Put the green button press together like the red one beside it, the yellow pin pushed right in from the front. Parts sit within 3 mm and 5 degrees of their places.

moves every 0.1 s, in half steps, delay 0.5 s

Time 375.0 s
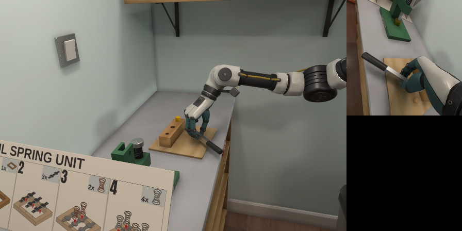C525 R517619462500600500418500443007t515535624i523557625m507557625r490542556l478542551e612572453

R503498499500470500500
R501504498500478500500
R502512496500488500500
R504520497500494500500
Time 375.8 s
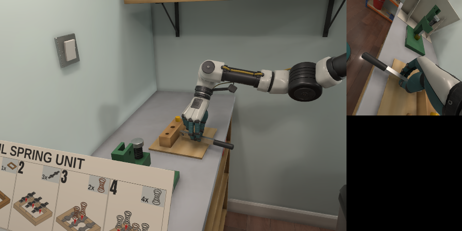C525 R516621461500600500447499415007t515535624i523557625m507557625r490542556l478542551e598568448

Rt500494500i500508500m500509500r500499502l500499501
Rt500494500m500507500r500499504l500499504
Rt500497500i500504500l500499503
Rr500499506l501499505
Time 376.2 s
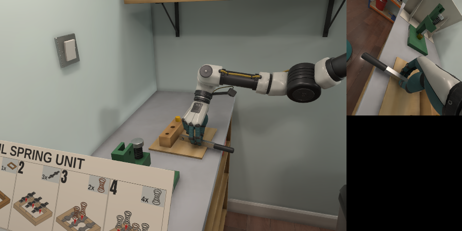C525 R517624461500600500447499415010t515533624i523558626m507558626r490542556l478542551e597569447

Rt500501500
Rr500499505l501499504
Rr500500502l500500502
hold
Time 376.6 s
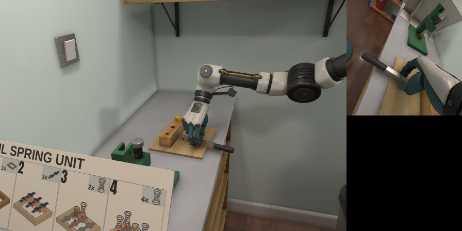C525 R517624461500600500447500415024t515527624i524566625m507566626r490541560l478540555e597569447

Rr500500501l500500501
R502492496
R501474498
R503454499t500499500i500501500m500501500
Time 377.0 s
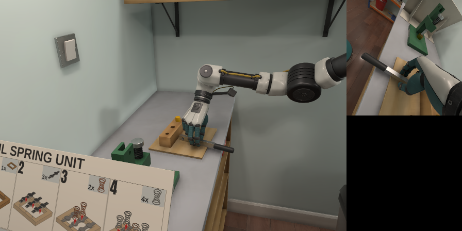C525 R517624461500600500447500415023t515528624i524566625m507566626r490540565l479540559e597569447

R503444499
R504450497500504500500
R504466497500518500500
R504484497500534500500
R503494499500550500500
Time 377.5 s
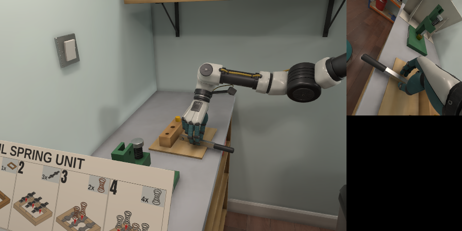C525 R516619461500600500447500415024t515528624i524566625m507567626r490540566l479539560e598568448

R501496498500560500500
R501496498500568500500
R502498496500570500500
R504496497500568500500
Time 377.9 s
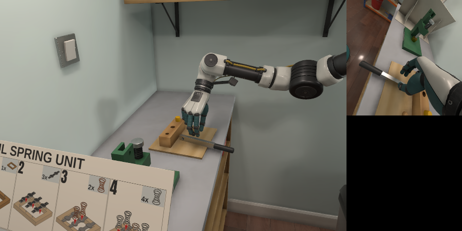C525 R517614461500600500434500424025t515527624i524567625m507567626r490540566l479539560e603568452

R502496496500568500500
R501496498500568500500
R501498498500568500500
R501498498502568501500
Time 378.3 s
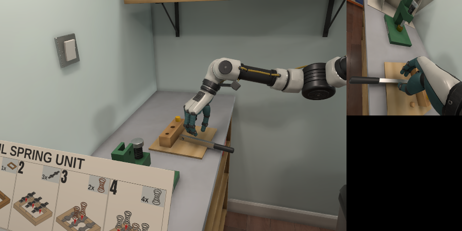C525 R517614461500600500408500462025t515527624i524567625m507567626r490540566l479539560e615572455

R500498496502568501500
R502498496500570500500
R501496498500568500500
R501496498500568500500
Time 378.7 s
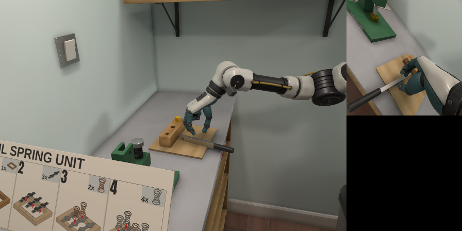C525 R517613461500600500400500501025t515527624i524567625m507567626r490540566l479539560e619577451

R501498498501568498500
R501498498501568498500
R501498498501568498500
R501496498501568498500
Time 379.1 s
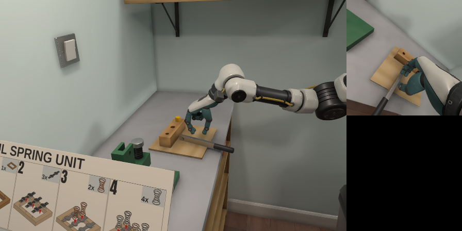C525 R517613461500600500412500547025t515527624i524567625m507567626r490540566l479539560e616585441

R501496498501568498500
R501496498502568501500
R501498498502568501500
R501496498500568500500
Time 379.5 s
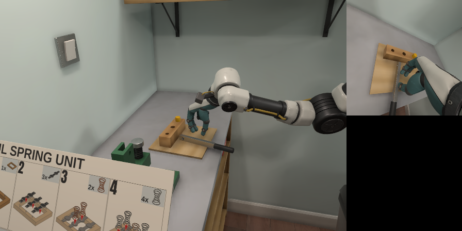C525 R517614461500600500443500582025t515527624i524567625m507567626r490540566l479539560e608588428

R501496498501566498500
R503496499501568498500
R504496497500566500500
R503494499500558500500
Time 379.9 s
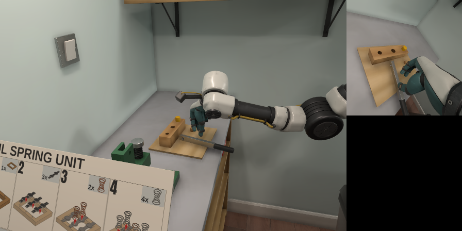C525 R517614461500600500493500600025t515527624i524567625m507567626r490540566l479539560e597586419

R503496499500548500500
R503496499500528500500
hold
R504496497
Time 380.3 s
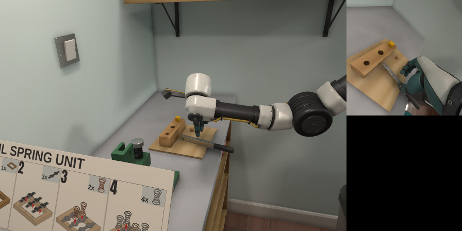C525 R517614461500600500533500595025t515527624i524567625m507567626r490540566l479539560e585578415

R502496496500500500500
hold
R501496498
hold
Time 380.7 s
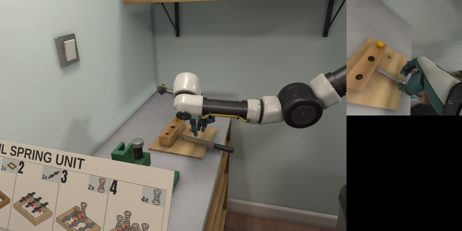C525 R517614461500600500553500585025t515527624i524567625m507567626r490540566l479539560e580573414

R503506499
R504522500
R504534500
R503536499
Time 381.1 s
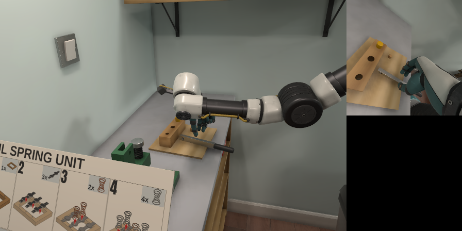C525 R517614461500600500553500585025t515527624i524567625m507567626r490540566l479539560e580572414

R504530497
R504524497
R503516499
hold
hold
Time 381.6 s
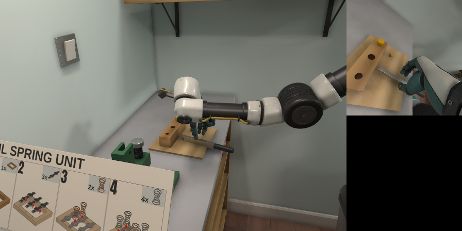C525 R517619461501600500553500585025t515527624i524567625m507567626r490540566l479539560e580573414

hold
Rt500505500i500495500m500494500
hold
Rt500505500i500495500m500494500
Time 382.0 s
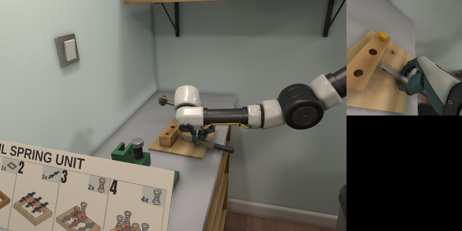C525 R517624461500600500553500585025t515527624i524567625m507567626r490540566l479539560e580573413

Rt500504500i500494500m500494500
Rt500504500i500495500m500495500
Rt500504500i500496500m500498500
Rt500503499i500498499m499497499
Rt501510497i499495498m499494497r500500498l500500498
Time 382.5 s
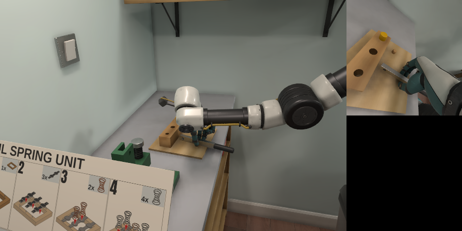C525 R517624461500600500553500585016t515531624i524562626m507562626r490540566l479539560e580573413

Rt502516494i498492497m499491496r500500497
Rt502517494m500491496l501500497
Rt502517494i499492497r500500497
Rr500500497l501501497
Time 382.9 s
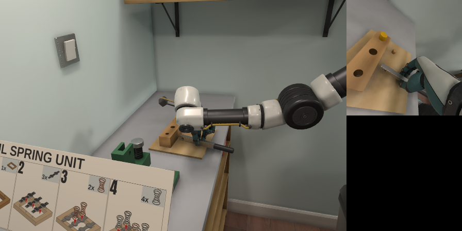C525 R517624461500600500553500585009t515534624i524558625m506558626r490540566l479539559e580573413

hold
Ri498492497r500500497l500500498
Rl500500498
Rt501516494r499500497l500500498
hold
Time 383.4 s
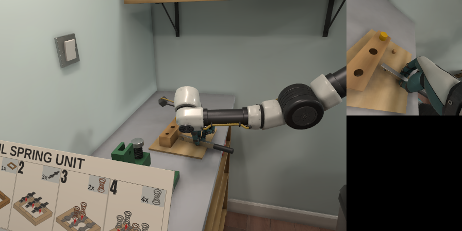C525 R517624461500600500553500585007t515535624i524557625m507557625r491540562l479540556e580573413

Rm499492496r500501498l500501498
hold
hold
R504472500t501517494r499501499l500501499
R503450499500496500500
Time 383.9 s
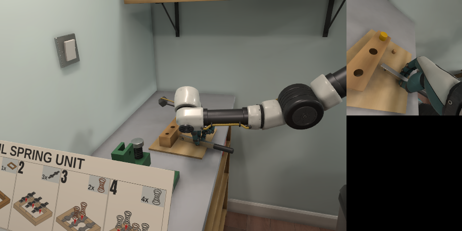C525 R517624461500600500553500585007t515535624i524557625m507557625r490540558l479540553e580573413

R501438498501488503500
R501442494501478503500r500502499
R501448489501470503500
R497454488499464502500
R491458482500460500500
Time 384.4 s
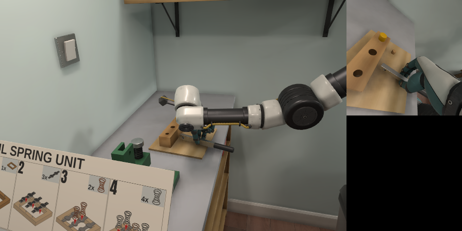C525 R517620461500600500552500585007t515535624i524557625m507557625r490541556l478542551e581574414

R486458478502460501500
R483456472501460498500
R479454470501458498500
R475452468501458498500
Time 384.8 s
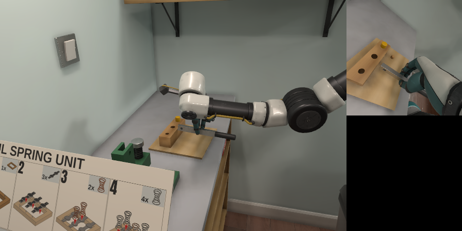C525 R516611460499600500535501594007t515535624i523557625m507557625r490543556l478542551e585578415

R473452465500460500500
R471450459500460500500
R468450456500460500500
R467452453500460500500
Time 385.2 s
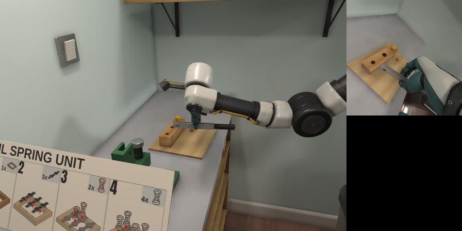C525 R512602454500600500503500600007t515535624i524557625m507557625r490543556l478542551e586579413

R465452452499460502500
R463452451501460503500
R464452450501460503500
R463456447499460502500
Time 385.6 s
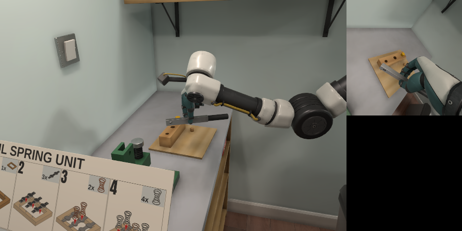C525 R506593446501600500475500597007t515535624i524557625m507557625r490543556l478542551e584578409

R462458446499458502500
R462460446499458502500
R462464446499460502500
R462468446499460502500
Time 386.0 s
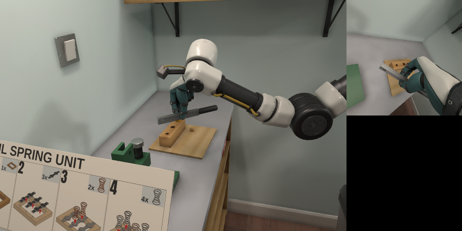C525 R499586438500600501452499588007t515535624i523557625m507557625r490543556l478542551e581576404

R462472446499460502500
R463476447500460500500
R464480450500460500500
R467486453500460500500
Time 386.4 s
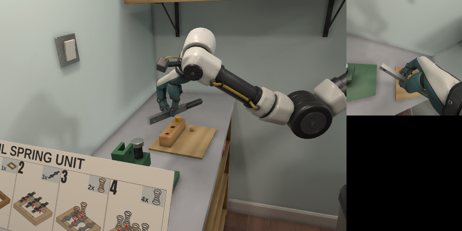C525 R491579427499600500429500571007t515535624i523557625m507557625r490543556l478542551e577572399

R468492456500460500500
R472496462500460500500
R476500466500460500500
R483502476500462500500
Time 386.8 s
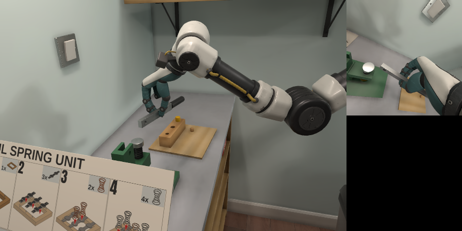C525 R482575416499600499411500545007t515535624i523557625m507557625r490543556l478542551e573567395

R487504481502466501500
R487510481501476503500
R485516475501486503500
R489510481
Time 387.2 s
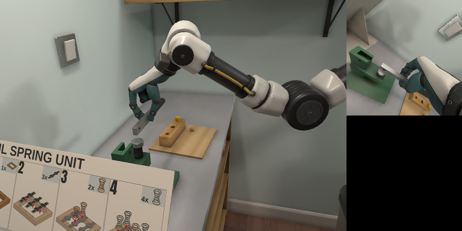C525 R477575409500600500402500522007t515535624i523557625m507557625r490543556l478542551e570563395

hold
hold
hold
hold
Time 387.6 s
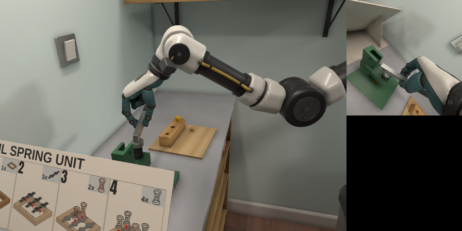C525 R473579405500600500400500504007t515535624i523557625m507557625r490543556l478542551e570562395

hold
R502496496
R498496495
R495496493
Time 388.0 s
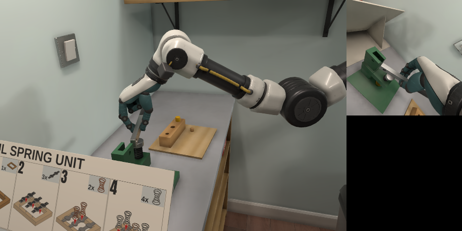C525 R472579405499600500400499504007t515535624i523557625m507557625r490543556l478542551e569561394

R494494495
R493494497
R493494497
R493494497
R493494497
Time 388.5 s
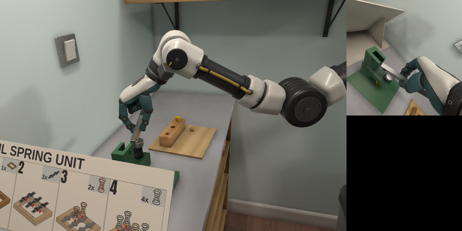C525 R472579404499600500400499504007t515535624i523557625m507557625r490543556l478542551e569561394

R495494497
R496494498
R499496497
R504494495500504500500
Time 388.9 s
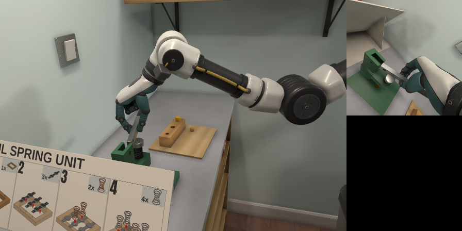C525 R470579404499600500400499504007t515535624i523557625m507557625r490543556l478542551e568559394

R508494493500510500500
R511494490500512500500
R511496490500514500500
R511496490500514500500
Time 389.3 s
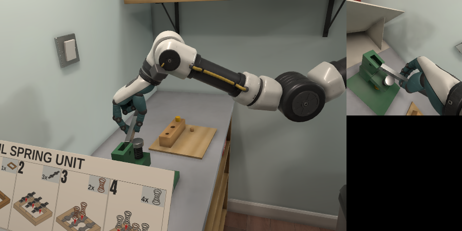C525 R468579404499600500400499504007t515535624i523557625m507557626r490543556l478542551e567557394

R511494490500514500500
R511494490500514500500
R511496487500514500500
R511496487500512500500
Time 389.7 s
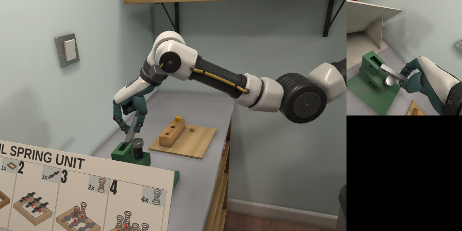C525 R470579403500600500400499510007t515535624i523557625m507557626r490543556l478542551e568559392

R509494486502510501500
R508494488502510501500
R505494485501508498500
R502496486501506498500
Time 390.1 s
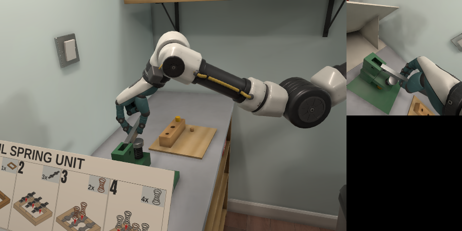C525 R471579401500600500402500521007t515535624i523557625m507557626r490543556l478542551e569561389

R500496487
R502496487
R500494487
R500496487
